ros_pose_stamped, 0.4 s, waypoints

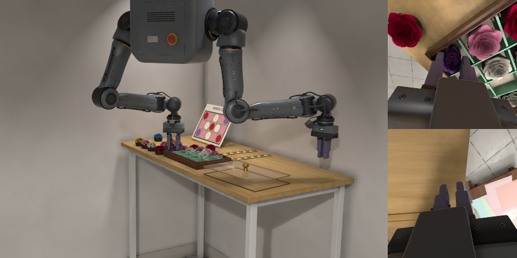R 201 -590 886, 0 0 -100, -28 -96 0, 16. L 223 144 827, 0 0 -100, 30 -95 0, 31. Base. Camera -1684 -1130 1299, 84 51 -16, 52 -85 1
right_pose: {position: {x: 0.2010, y: -0.5900, z: 0.8863}, orientation: {x: -0.990, y: 0.141, z: -0.002, w: 0.000}}
right_gripper: {position: 0.0160}
left_pose: {position: {x: 0.2231, y: 0.1444, z: 0.8274}, orientation: {x: -0.988, y: -0.151, z: 0.000, w: 0.001}}
left_gripper: {position: 0.0306}
base: {forward: 0.0000, left: 0.0000, turn_left: 0.000}

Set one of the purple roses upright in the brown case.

right_pose: {position: {x: 0.2008, y: -0.5893, z: 0.8874}, orientation: {x: -0.990, y: 0.141, z: -0.002, w: 0.000}}
left_pose: {position: {x: 0.2215, y: 0.1435, z: 0.8260}, orientation: {x: -0.988, y: -0.152, z: 0.001, w: 0.001}}
left_gripper: {position: 0.0597}
base: {forward: -0.0001, left: -0.0001, turn_left: 0.000}
